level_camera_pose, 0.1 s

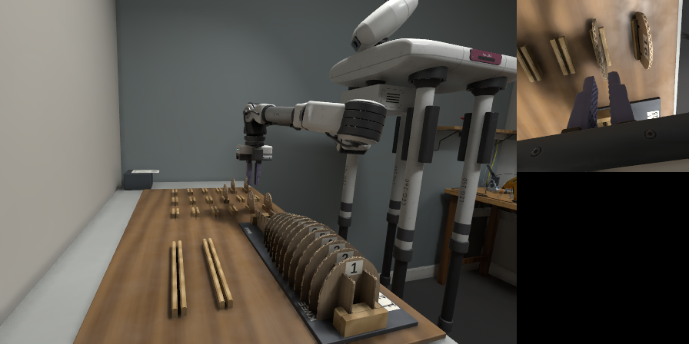R -10 168 859, 1 100 0, 95 0 32, 14. Base. Camera 286, 1 16 99, 100 -5 0
R498542465501600500595500532014 B500500500

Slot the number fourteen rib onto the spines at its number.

R497544468500600501595500531014
